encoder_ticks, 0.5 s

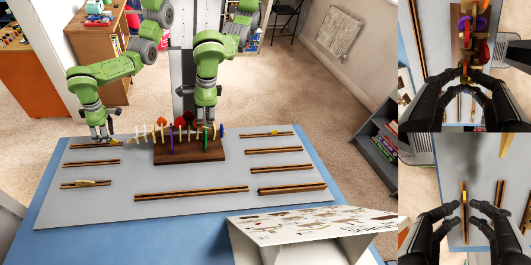R joints 32 -23 65 62 133 130 102, 404 -398 71, 0 0 -100, 100 -1 0, 18, tips 18 -17 146, 18 17 147, -18 16 146, -18 -17 146. L joints -29 -6 82 36 60 -148 90, 472 -23 198, -1 0 -100, -100 -1 1, 0, tips 18 7 146, 18 -8 146, -18 -6 145, -18 4 145. Torso joints 756. Base. Camera 987 -115 698, -67 10 -74, 11 99 4
2409,1782,2791,2749,3565,3522,3207,18,18,-17,146,18,17,147,-18,16,146,-18,-17,146,1715,1977,2983,2460,2734,367,3070,0,18,7,146,18,-8,146,-18,-6,145,-18,4,145,756,0,0,2048

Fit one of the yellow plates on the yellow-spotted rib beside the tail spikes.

2409,1783,2791,2748,3564,3523,3207,17,18,-17,146,18,17,147,-18,17,146,-18,-17,146,1716,1977,2961,2472,2718,386,3055,0,18,-19,129,18,29,120,-18,29,121,-18,-30,120,756,0,0,2048
